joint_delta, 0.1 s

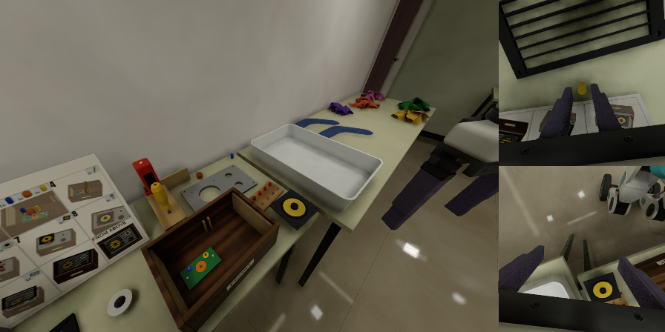R joints 22 111 6 130 -56 98 -140, 263 -353 1058, 0 0 -100, 0 100 0, 128. L joints 106 106 -117 118 -99 82 -134, 282 493 822, 0 0 -100, -53 85 0, 32. Torso joints 327. Base. Camera 154 -17 1306, 76 -15 -63, -19 -98 0

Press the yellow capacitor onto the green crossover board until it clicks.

R501500499500500500500500 L485493482493491468503500 B500500500
